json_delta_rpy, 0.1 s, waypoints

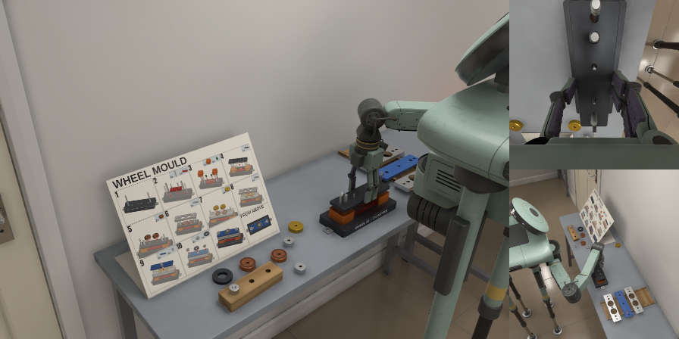R 524 -102 88, 0 0 -100, -100 0 0, 58. Base. Camera -223 896 865, 67 -54 -50, -62 -78 0

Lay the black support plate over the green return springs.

{"arm": {"position": {"x": -0.5, "y": 0.1, "z": -6.9}, "rotation": {"roll": -0.2, "pitch": 0.1, "yaw": 0.4}, "grip": 0.40}, "base": {"forward": 0.2, "left": -0.1, "turn_left": 0.0}}
